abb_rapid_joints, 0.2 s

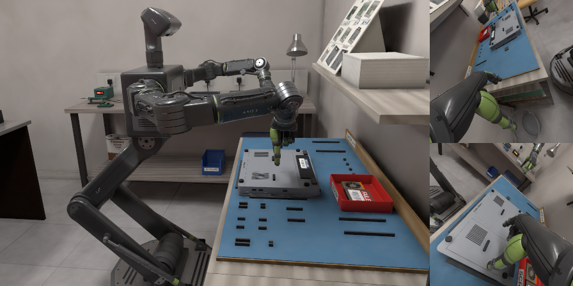R joints 92 61 -86 81 125 -84 -71, 474 -305 120, -2 -1 -100, -2 100 -1, 64, tips 15 -6 124, 15 102 125, 6 43 74, -10 40 66, -21 39 59. L joints 90 76 -84 94 120 -74 -54, 442 349 120, 0 0 -100, -35 94 0, 96, tips 15 13 123, 24 -105 124, 6 -106 125, -10 -40 66, -21 -39 60. Torso joints 323. Base. Camera 436 -1313 485, -14 94 -31, 99 14 -3
T_ROB_R: MoveAbsJ [92.2,61.0,-86.4,80.9,124.6,-84.2,-70.9], vmax, fine, tool0;
T_ROB_R: g_MoveTo 64.1;
T_ROB_R: Set_thumb [15.4,-6.4,124.2];
T_ROB_R: Set_index [15.2,102.2,124.8];
T_ROB_R: Set_middle [6.1,43.3,74.2];
T_ROB_R: Set_ring [-9.7,40.3,65.8];
T_ROB_R: Set_little [-21.3,39.2,59.3];
T_ROB_L: MoveAbsJ [90.4,76.0,-83.9,93.9,119.8,-73.9,-54.4], vmax, fine, tool0;
T_ROB_L: g_MoveTo 96.0;
T_ROB_L: Set_thumb [15.2,12.6,122.8];
T_ROB_L: Set_index [24.0,-105.4,124.2];
T_ROB_L: Set_middle [6.4,-106.0,125.0];
T_ROB_L: Set_ring [-9.8,-40.0,66.2];
T_ROB_L: Set_little [-21.4,-39.1,59.7];
Set_torso [322.9];
Set_base [0.0,0.0,0.0];

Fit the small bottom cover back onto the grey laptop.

T_ROB_R: MoveAbsJ [92.4,60.9,-86.3,80.7,124.6,-84.6,-70.7], vmax, fine, tool0;
T_ROB_R: g_MoveTo 71.2;
T_ROB_R: Set_thumb [15.6,-11.6,122.8];
T_ROB_R: Set_index [15.5,105.7,124.0];
T_ROB_R: Set_middle [6.1,43.3,74.3];
T_ROB_R: Set_ring [-9.7,40.3,65.9];
T_ROB_R: Set_little [-21.1,39.2,59.5];
T_ROB_L: Set_thumb [15.5,12.7,122.6];
T_ROB_L: Set_index [24.0,-106.2,124.8];
T_ROB_L: Set_middle [6.3,-106.3,124.7];
T_ROB_L: Set_ring [-9.9,-40.0,66.3];
T_ROB_L: Set_little [-21.0,-38.7,60.0];
Set_base [0.1,0.0,0.0];
